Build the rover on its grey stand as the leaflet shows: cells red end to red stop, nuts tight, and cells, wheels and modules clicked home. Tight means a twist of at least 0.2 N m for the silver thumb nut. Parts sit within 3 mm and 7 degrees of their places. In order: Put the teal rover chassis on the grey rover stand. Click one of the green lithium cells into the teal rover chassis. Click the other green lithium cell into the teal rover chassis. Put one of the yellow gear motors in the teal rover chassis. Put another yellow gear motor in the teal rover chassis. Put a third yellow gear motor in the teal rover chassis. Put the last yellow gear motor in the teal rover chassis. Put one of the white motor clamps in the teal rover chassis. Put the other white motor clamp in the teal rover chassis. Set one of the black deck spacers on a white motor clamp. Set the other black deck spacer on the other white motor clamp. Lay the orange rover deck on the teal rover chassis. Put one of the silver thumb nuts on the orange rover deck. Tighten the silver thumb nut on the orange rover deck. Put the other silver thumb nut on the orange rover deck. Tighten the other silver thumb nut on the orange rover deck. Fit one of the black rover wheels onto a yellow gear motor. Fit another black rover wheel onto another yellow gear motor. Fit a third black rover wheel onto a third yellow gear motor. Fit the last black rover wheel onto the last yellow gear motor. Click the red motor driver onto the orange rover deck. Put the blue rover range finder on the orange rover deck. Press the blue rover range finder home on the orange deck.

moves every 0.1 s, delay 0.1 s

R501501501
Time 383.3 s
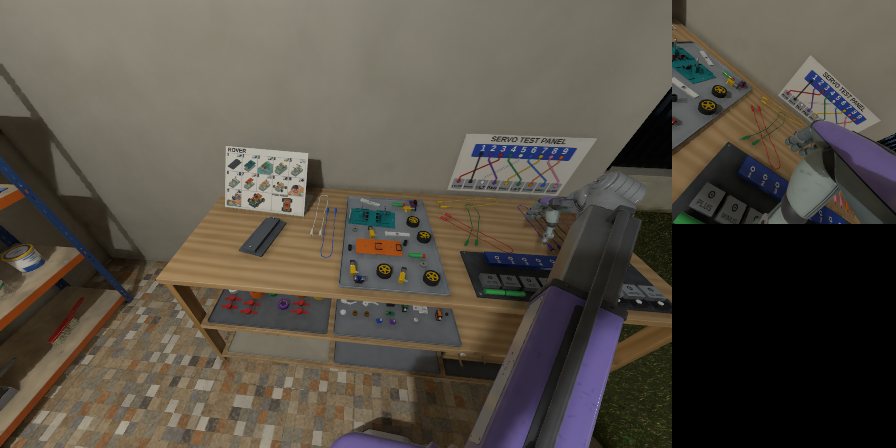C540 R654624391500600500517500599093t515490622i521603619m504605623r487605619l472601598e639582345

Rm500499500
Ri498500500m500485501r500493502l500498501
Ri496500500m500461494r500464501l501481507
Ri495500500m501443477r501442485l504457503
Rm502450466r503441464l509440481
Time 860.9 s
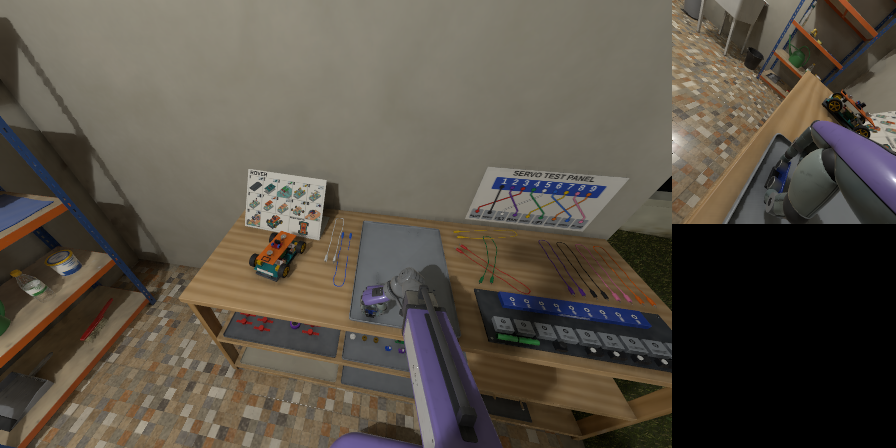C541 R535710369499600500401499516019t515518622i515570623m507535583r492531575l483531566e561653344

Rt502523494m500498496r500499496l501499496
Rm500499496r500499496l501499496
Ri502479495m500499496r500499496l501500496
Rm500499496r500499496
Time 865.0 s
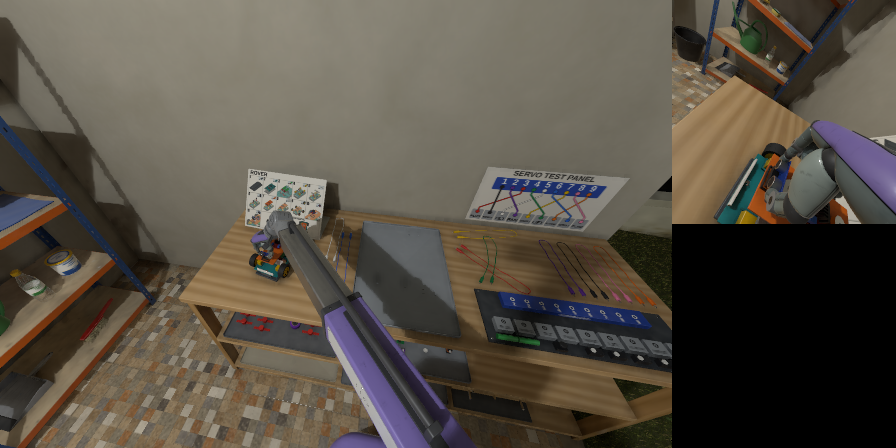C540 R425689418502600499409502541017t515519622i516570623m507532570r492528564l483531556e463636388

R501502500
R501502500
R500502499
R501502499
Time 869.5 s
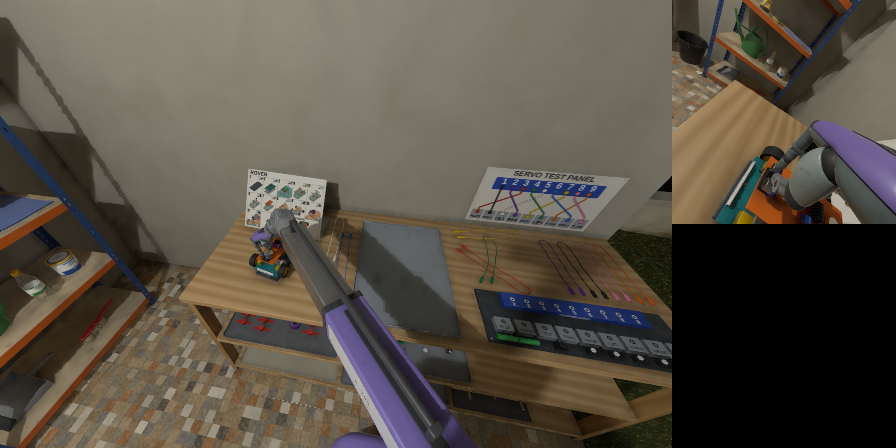C540 R425685418500600500408500539000t515537621i516561622m506536587r492531578l482532570e465633388

hold
Ri500497500
Rt500508498m500500499l501500500
Rt500500501i500499500
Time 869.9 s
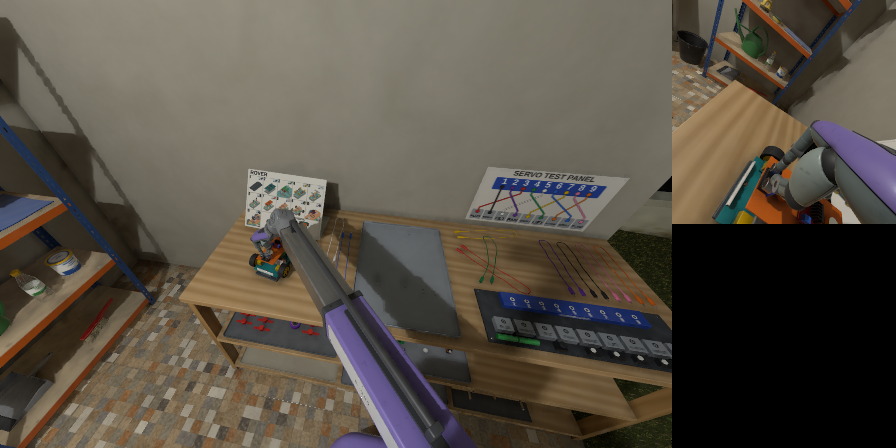C540 R425685418500600500408500539000t515539621i516558621m506536587r492531578l482532570e465633388

Rt500502499i501496499
Rt500498501i500501500l500500501
Ri500501500
hold
hold
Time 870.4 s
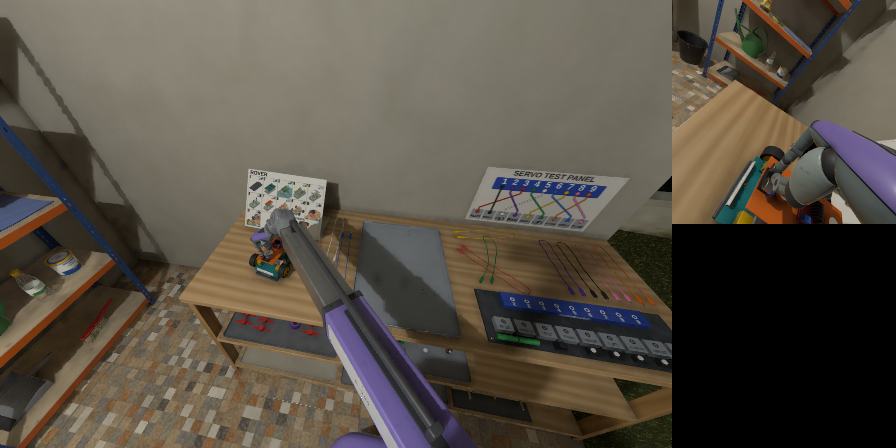C540 R425685418500600500408500539000t515538622i517558621m506536587r492531578l482532571e465633388

hold
hold
R501498499
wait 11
R501500499
R500502500
R500504500
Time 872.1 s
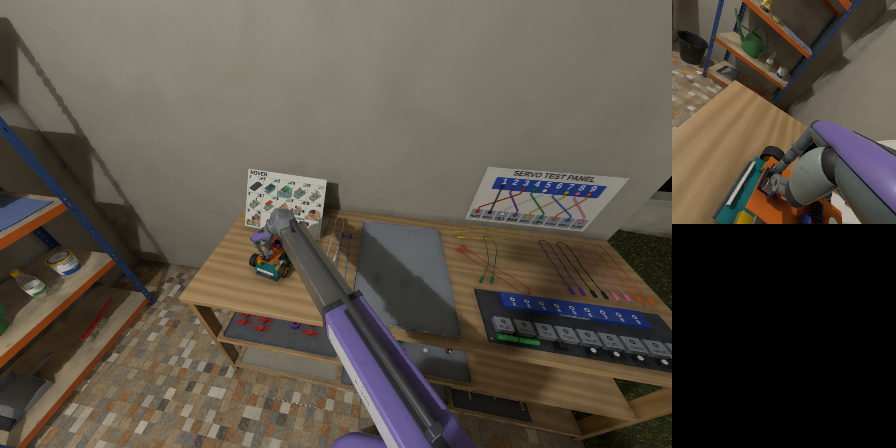C540 R425685417500600500408500539000t515538622i517558621m506536587r492531578l482532571e465633388

R500505500
R501505500
R501507500
R500508500
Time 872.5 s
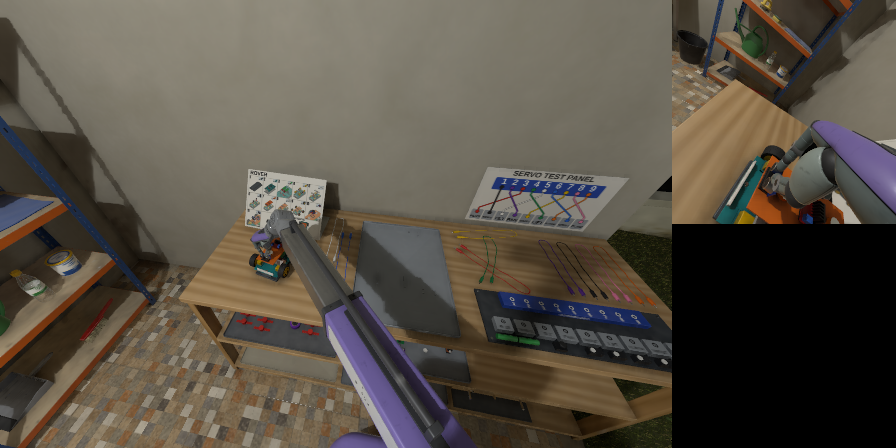C541 R430684418500600500408500538000t516538622i517558621m506536587r492531578l482532571e469632389

R500508500t499499500
R500509501500500501500
R500510501t499499501
hold
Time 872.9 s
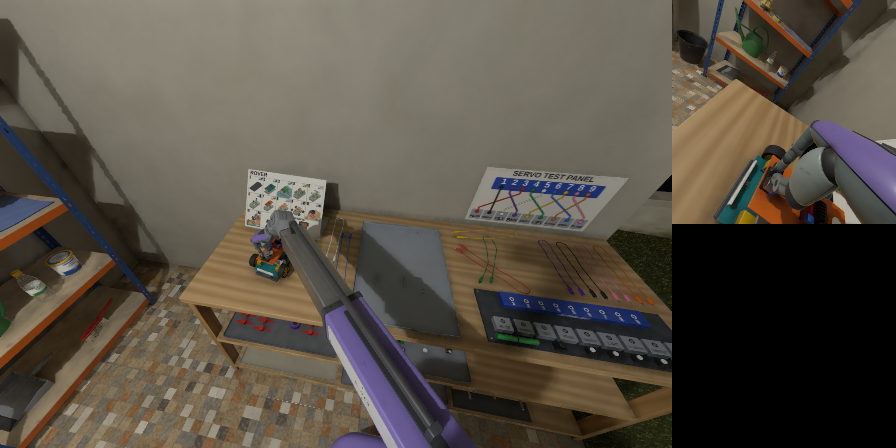C540 R430684419500600500408500538000t515538621i517558621m506536586r492531578l482532571e469633390

R500500501500500500500
Rt499498502
hold
hold
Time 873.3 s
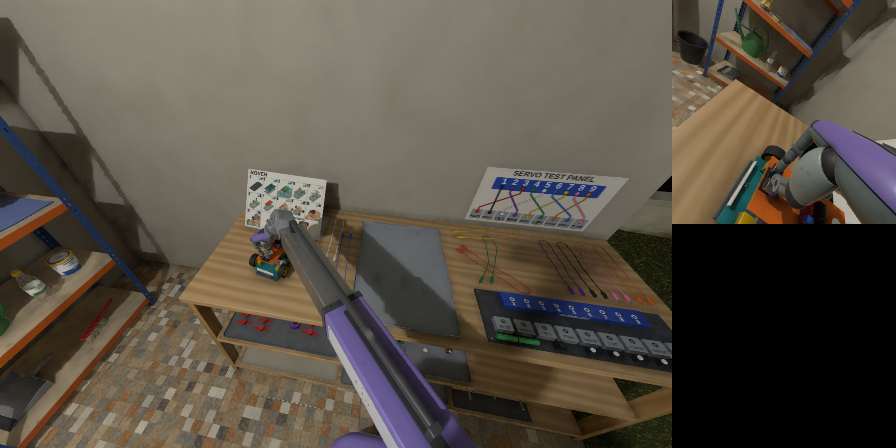C541 R429684419500600500408500538000t515537622i517558621m506536586r492531578l482532571e469632390

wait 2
R501503499
R501502499
R501499500
R502497500t500491500i499507501
R502496500t499486500i498510502
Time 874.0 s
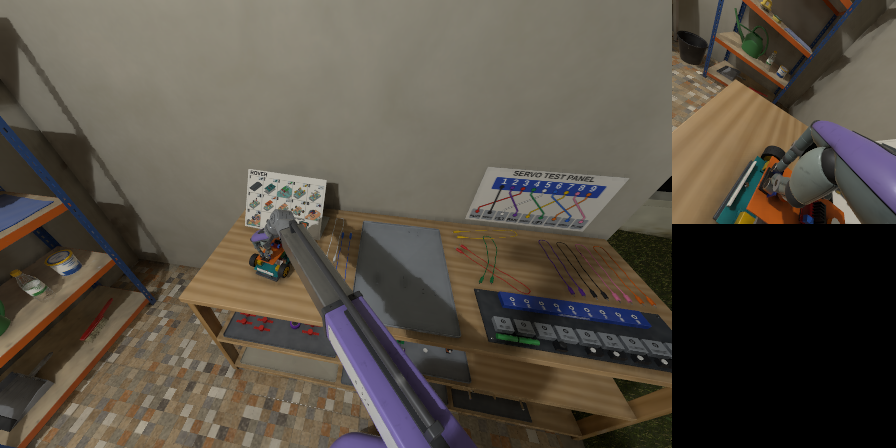C541 R429684418500600500408500538000t515537622i517558621m506536586r492531578l482532571e469631389

R501496499t500482499i499512501
Rt499481499i499511501
Rt500488499i500511500
Rt500493500i500511500
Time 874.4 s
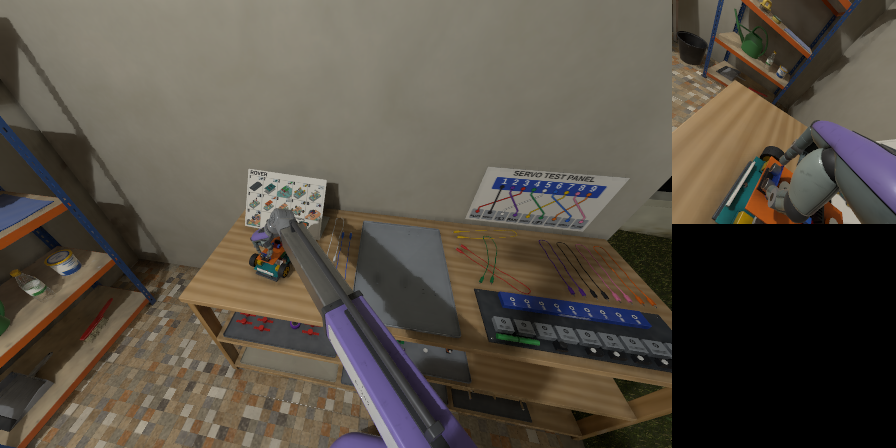C540 R425685418500600500408500539023t515517622i515573623m506536586r492531578l482532571e465633388

hold
hold
hold
hold
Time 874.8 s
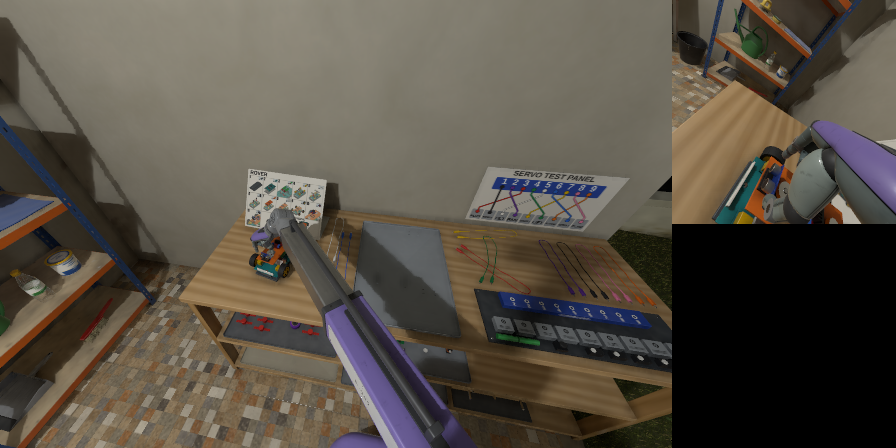C540 R425685418500600500408500539031t515513622i515582623m506536586r492531578l482532571e465633388

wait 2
R501497499
R501488499
R501476498t500497500i500504499
R500463490t500493500i500508499
R498454481t500490500i500510498
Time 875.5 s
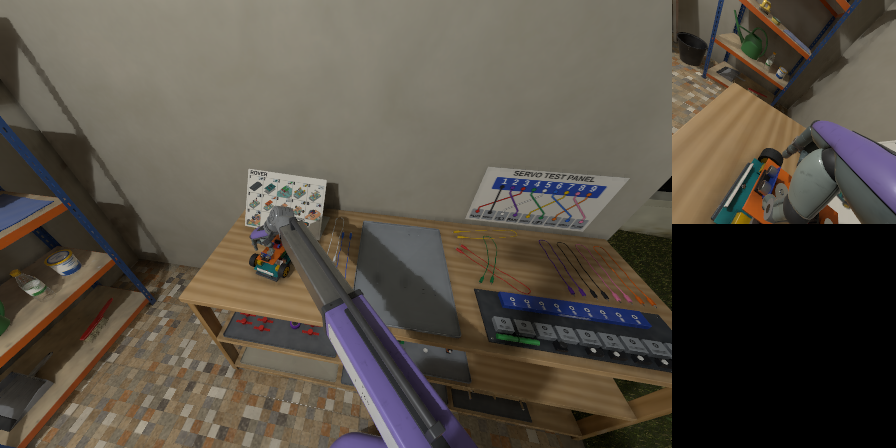C540 R425679417500600500408500539034t515511622i515584623m506536586r492531578l482532571e465626387

R497452474t500489500i500510498
R497455474t500489500i500510498
R497462477t500489500i500510498
R498469482t500491500i500508498
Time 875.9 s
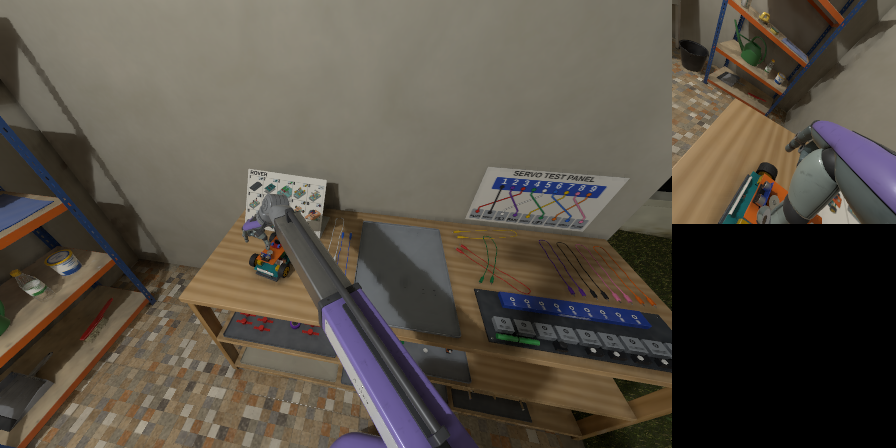C540 R424661408500600500408500539055t515497622i515597620m506536586r492531578l482532571e464611377

R499478487
R500485492
R500492495
hold
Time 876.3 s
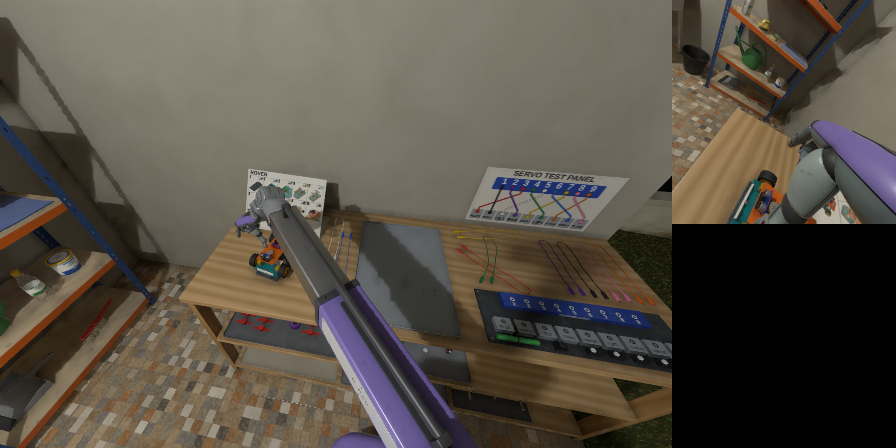C540 R423653403500600500408500539065t515490622i515603619m506536586r492531578l482532571e464605374

hold
hold
hold
hold
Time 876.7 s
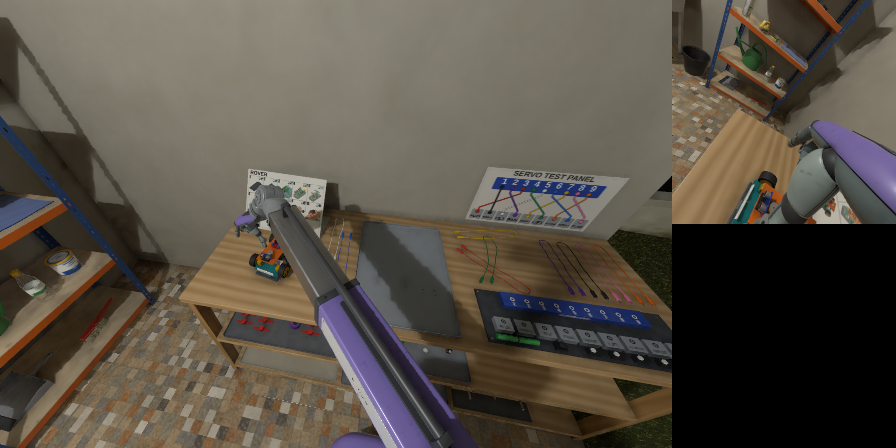C540 R423653403500600500408500539065t515490622i515603619m506536586r492531578l482532571e464605374

R501499500
hold
hold
hold
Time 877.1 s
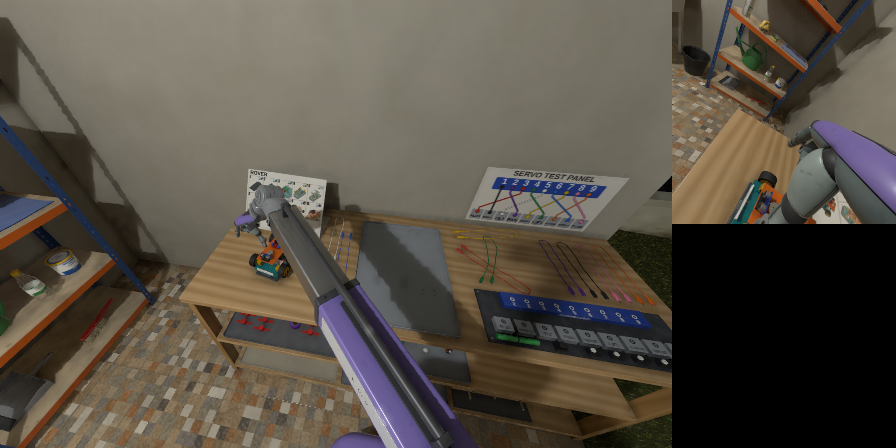C540 R423653403500600500408500539065t515490622i515603619m506536586r492531578l482532571e464605374

done
